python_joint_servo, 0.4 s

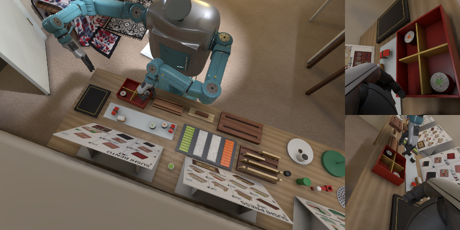R joints 61 84 -30 96 119 -87 -57, 453 -421 136, 0 0 -100, 34 94 0, 96, tips 15 -12 123, 21 106 124, 4 106 125. L joints 103 12 -84 109 63 -90 41, 474 -20 74, 4 35 -93, -65 72 24, 27, tips 15 -18 124, 15 -76 125, 6 -43 74. Torso joints 171. Base. Camera 879 235 969, -37 -9 -92, -39 92 7
right.servo_j([1.062, 1.463, -0.517, 1.671, 2.077, -1.519, -0.995])
right.gripper.move(0.096)
right.move_thumb(0.015, -0.012, 0.123)
right.move_index(0.021, 0.106, 0.124)
right.move_middle(0.004, 0.106, 0.125)
left.servo_j([1.792, 0.202, -1.471, 1.898, 1.104, -1.565, 0.720])
left.gripper.move(0.027)
left.move_thumb(0.015, -0.018, 0.124)
left.move_index(0.015, -0.076, 0.125)
left.move_middle(0.006, -0.043, 0.074)
torso.move(0.171)
base.move(0.000, 0.000, 0.000)

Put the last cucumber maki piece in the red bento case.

right.servo_j([1.063, 1.463, -0.517, 1.671, 2.076, -1.520, -0.994])
left.servo_j([1.679, 0.410, -1.328, 1.779, 1.273, -1.350, 0.473])
left.move_thumb(0.015, -0.017, 0.124)
